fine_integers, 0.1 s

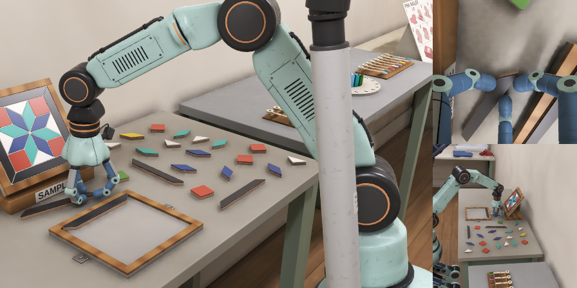R 478 216 6, 1 1 -100, -97 25 -1, 22, tips 0 -21 132, 15 10 132, -15 9 132. Base. Camera -327 895 597, 53 -75 -40, -80 -59 5
47759,21623,632,-19177,24718,-5,2180,0,-2111,13239,1550,964,13223,-1453,948,13244,0,0,0

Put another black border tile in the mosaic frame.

47141,21970,582,-19178,24722,0,645,0,-1827,13135,1416,785,13137,-1270,663,13114,4,1,0
